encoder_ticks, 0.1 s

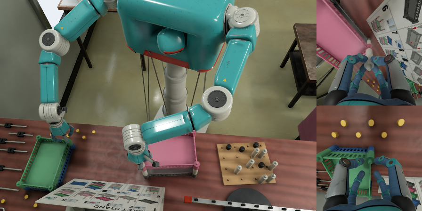R joints 58 44 -77 61 76 -61 -32, 554 -344 125, 11 -4 -99, 45 89 1, 35, tips 0 -24 123, 24 0 123, 0 24 123, -24 0 123. L joints 76 20 -76 59 -99 79 85, 538 74 234, 0 0 -100, 86 52 0, 14, tips 0 13 121, 14 0 121, 0 -14 121, -14 0 121. Torso joints 602. Base. Camera 788 326 1168, -46 -27 -85, -42 91 -6
2708,2551,1172,2742,2911,1354,1684,35,0,-24,123,24,0,123,0,24,123,-24,0,123,2911,2275,1182,2723,922,2951,3014,14,0,13,121,14,0,121,0,-14,121,-14,0,121,602,0,0,2048

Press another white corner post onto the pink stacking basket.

2708,2550,1172,2740,2911,1354,1683,35,0,-24,123,24,0,123,0,24,123,-24,0,123,2909,2273,1181,2718,922,2949,3011,14,0,14,121,15,0,121,0,-15,121,-15,0,121,602,0,0,2048
